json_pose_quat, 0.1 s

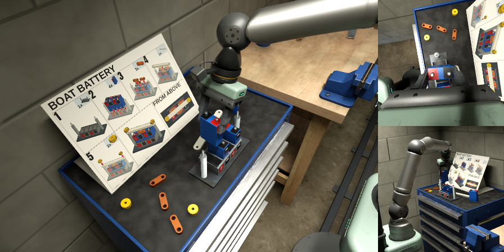R 532 238 1139, 3 33 -94, 100 -9 1, 56. Camera 269 608 1603, 47 -51 -72, -78 -63 -7
{"arm": {"position": [0.532, 0.238, 1.139], "rotation": [0.112, -0.726, -0.666, -0.126], "gripper": 0.056}}

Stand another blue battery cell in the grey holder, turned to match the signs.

{"arm": {"position": [0.524, 0.250, 1.129], "rotation": [0.118, -0.693, -0.701, -0.121], "gripper": 0.045}}
